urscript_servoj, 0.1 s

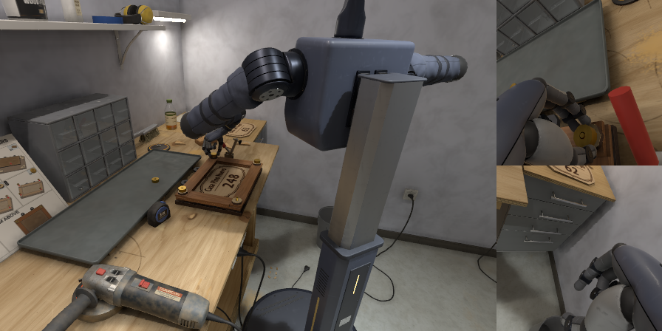R joints 45 92 -69 112 69 -31 20, 452 -431 163, 0 0 -100, 98 19 0, 18, tips 15 24 125, 15 69 126, 6 44 74, -9 40 66, -21 39 60. L joints 51 25 -71 84 25 -108 122, 552 200 68, 0 0 -100, -30 -95 0, 22, tips 15 -27 126, 24 -64 126, 6 -64 126, -10 -40 66, -21 -39 59. Torso joints 861. Base. Camera -552 576 586, 80 -40 -45, -43 -90 4
servoj([0.7828, 1.5998, -1.2024, 1.9553, 1.2035, -0.5487, 0.3464]) # right
rq_move(208) # right
set_thumb([0.015, 0.024, 0.125]) # right
set_index([0.015, 0.069, 0.126]) # right
set_middle([0.006, 0.044, 0.074]) # right
set_ring([-0.009, 0.040, 0.066]) # right
set_little([-0.021, 0.039, 0.060]) # right
servoj([0.8864, 0.4327, -1.2362, 1.4653, 0.4310, -1.8918, 2.1358]) # left
rq_move(198) # left
set_thumb([0.015, -0.027, 0.126]) # left
set_index([0.024, -0.064, 0.126]) # left
set_middle([0.006, -0.064, 0.126]) # left
set_ring([-0.010, -0.040, 0.066]) # left
set_little([-0.021, -0.039, 0.059]) # left
set_torso([0.861])
set_base([0.000, 0.000, 0.0000])

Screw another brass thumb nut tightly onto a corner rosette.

set_thumb([0.015, 0.025, 0.125]) # right
set_middle([0.006, 0.044, 0.075]) # right
set_little([-0.021, 0.039, 0.059]) # right
servoj([0.8846, 0.4331, -1.2371, 1.4640, 0.4308, -1.8896, 2.1358]) # left
rq_move(238) # left
set_thumb([0.016, -0.039, 0.122]) # left
set_index([0.023, -0.062, 0.124]) # left
set_middle([0.006, -0.061, 0.123]) # left
set_ring([-0.010, -0.040, 0.063]) # left
set_little([-0.021, -0.039, 0.057]) # left
set_base([0.000, 0.000, -0.0002])
